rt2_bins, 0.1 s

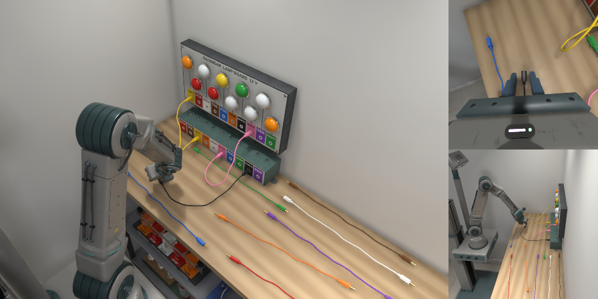R 425 264 48, 16 55 -82, 96 -27 0, 27. Base. Camera -47 -486 960, 54 50 -68, 69 -72 1

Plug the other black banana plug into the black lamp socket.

0 128 128 127 128 128 128 197 128 128 128
